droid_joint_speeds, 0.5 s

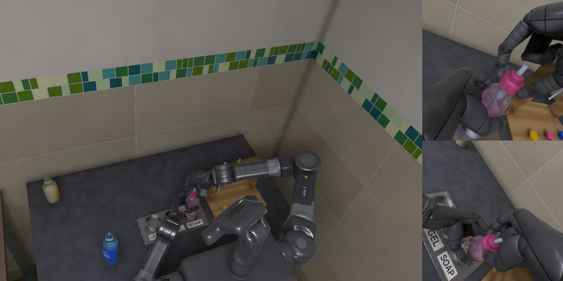R joints 98 42 -105 117 61 -54 56, 447 -80 159, -1 0 -100, 86 51 -1, 25, tips 15 28 124, 23 68 125, 6 68 124, -10 42 56, -22 41 51. L joints 15 12 -41 108 12 -41 82, 450 -83 91, 16 -89 -43, -98 -18 1, 47, tips 16 -15 124, 24 -75 125, 7 -78 125, -10 -43 56, -22 -42 51. Torso joints 352. Base. Camera -320 355 1382, 60 -36 -71, -39 -91 13

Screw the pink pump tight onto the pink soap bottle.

[-0.06, -0.55, 0.09, -0.17, 0.02, -1.29, 1.82, 0.90, 0.000, 0.000, 0.000, 0.000, 0.000, 0.000, 0.000, 0.000, 0.000, 0.000, 0.000, 0.000, 0.000, 0.000, 0.000, 0.00, 0.00, 0.00, 0.00, 0.00, 0.00, 0.00, 0.67, 0.000, 0.000, 0.000, 0.000, 0.000, 0.000, 0.000, 0.000, 0.000, 0.000, 0.000, 0.000, 0.000, 0.000, 0.000, 0.000, 0.000, 0.000, 0.000]
